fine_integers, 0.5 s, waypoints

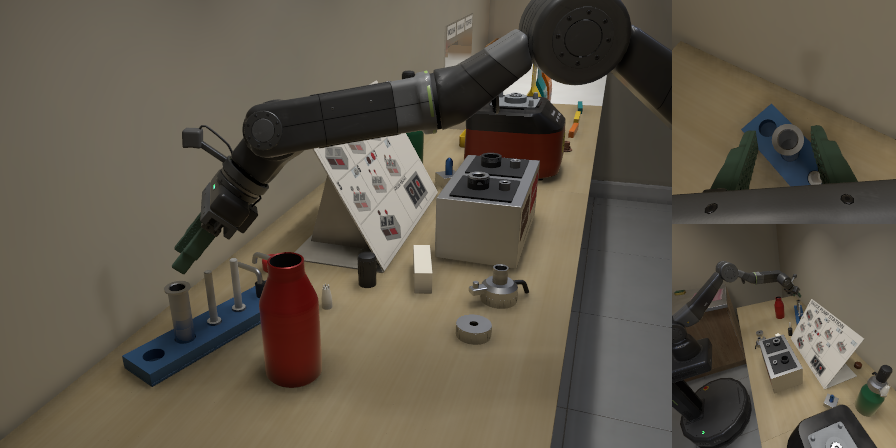R 900 221 159, 57 35 -74, 52 -86 0, 48. Base. Camera 401 873 540, 35 -85 -40, -93 -36 -4
89963,22147,15926,-26633,-7430,-10216,4785,0,0,0

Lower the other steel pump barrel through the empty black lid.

91391,22820,11891,-26595,-7450,-10381,4785,1,0,0
